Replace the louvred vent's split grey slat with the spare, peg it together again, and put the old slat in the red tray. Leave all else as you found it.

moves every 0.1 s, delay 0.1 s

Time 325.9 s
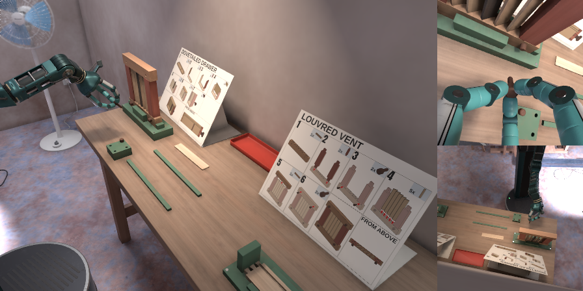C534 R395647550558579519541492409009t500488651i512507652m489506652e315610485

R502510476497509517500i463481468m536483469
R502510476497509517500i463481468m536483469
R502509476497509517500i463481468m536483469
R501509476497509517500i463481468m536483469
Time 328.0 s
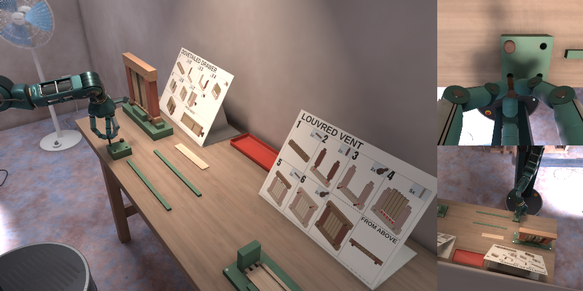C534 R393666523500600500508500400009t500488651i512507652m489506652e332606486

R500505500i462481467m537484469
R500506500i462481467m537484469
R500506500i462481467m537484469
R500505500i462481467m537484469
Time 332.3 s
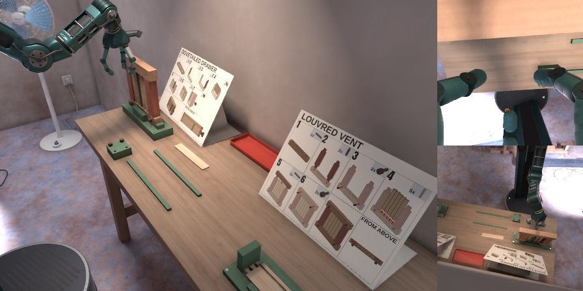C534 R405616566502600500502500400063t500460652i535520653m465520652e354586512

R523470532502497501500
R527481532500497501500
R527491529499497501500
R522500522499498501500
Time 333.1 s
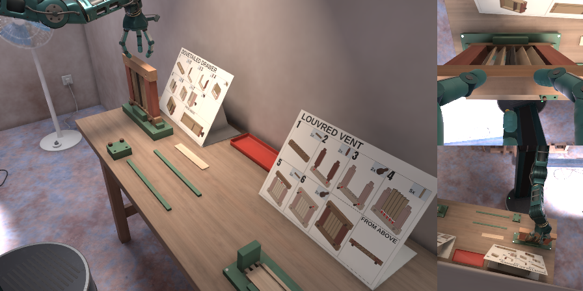C534 R419608583499600500508500400063t500460652i535520653m465520652e369557526

hold
R501500500
hold
hold
R500509499
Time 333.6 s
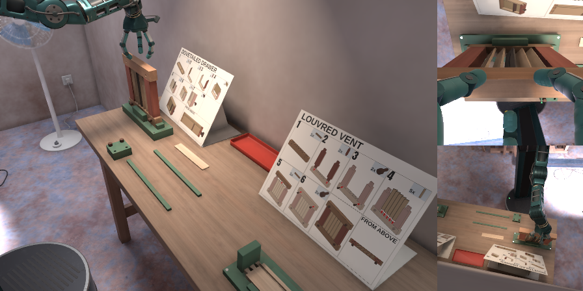C534 R419609584500600500508500400063t500460652i535520653m465520652e369557526

R500518499
R500520499
R501516500
R500513500
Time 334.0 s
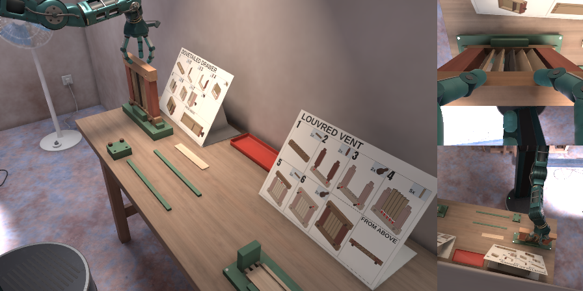C534 R419614583500600500508500400063t500460652i535520653m465520652e368558526

R500509500
R500505500
hold
hold
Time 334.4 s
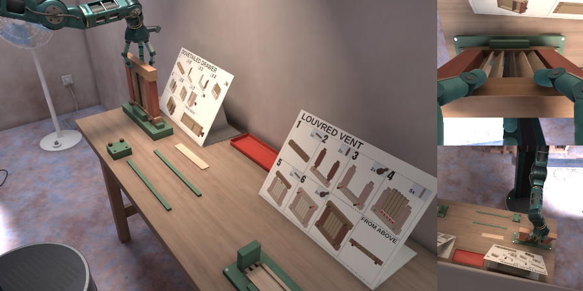C534 R419619583500600500508500400063t500460652i535520653m465520652e369557526

Rt500502500i497499500m502499500
Rt500508500i493496500m507496500
Rt500512500i489494500m510494500
Rt500512500i489494500m510494500
Rt500502499i496498499m503498499
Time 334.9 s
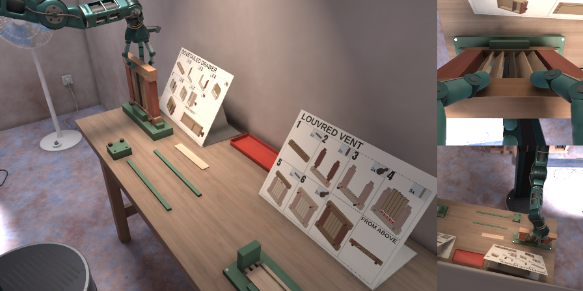C534 R420619583500600500508500400051t500467652i529517653m470517653e369557526

Rt500502498i495497497m506497497
Rt500503498i495497497m509495496
Rm508495497
Rt500505499i493496498m510495497
hold
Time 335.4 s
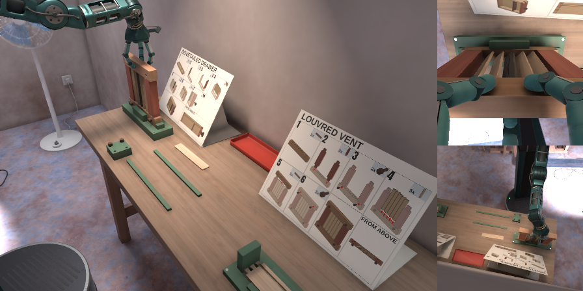C534 R420619583500600500508500400040t500473651i523513651m473516652e369557526

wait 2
R500498500
R500495500
R500493500
R499493500
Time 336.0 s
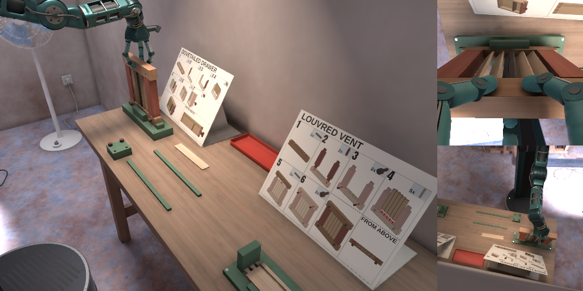C534 R420618583500600500508500400039t500474651i522513651m473516652e369558526

R499493500
R499494500
R500497500
hold
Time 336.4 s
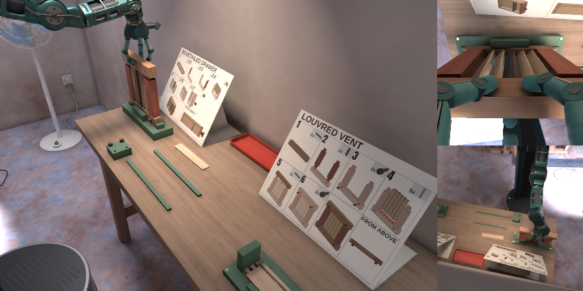C534 R419615583500600500508500400039t500474651i522513651m473516652e368558526

hold
R500495500
R500492500
R500490500
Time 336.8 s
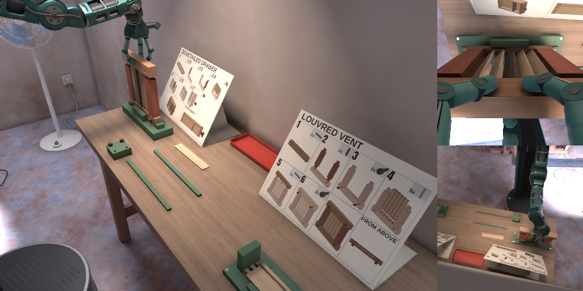C534 R420615583500600500508500400039t500474651i522513651m473516652e368558526

R499488500
R499484500
R496481501
R483481502500500501500
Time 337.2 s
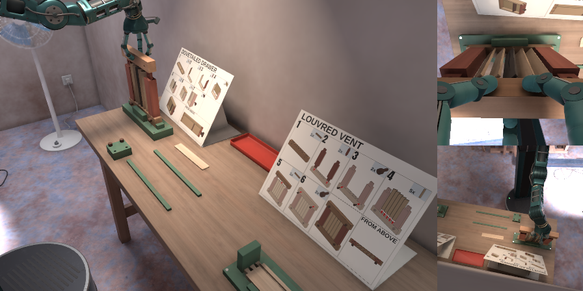C534 R419609583500600500508500400038t500474651i522513651m473516652e368558526

R468486503
R457502500
R454518497
R459534494
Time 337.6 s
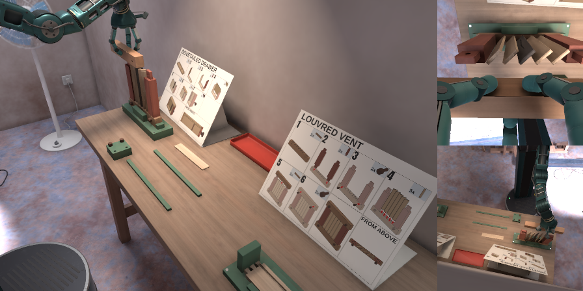C534 R406607584500600500508500400038t500474651i522513651m473516652e362568525

R467543492
R470545489
R469544485
R469542482
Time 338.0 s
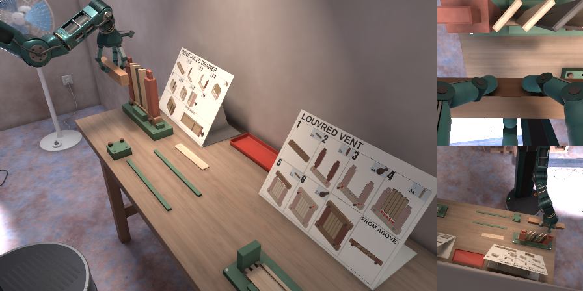C534 R391624580499600500508500400038t500474651i522513651m473516652e350585520

R470543480
R475544481
R480547481
R485550481
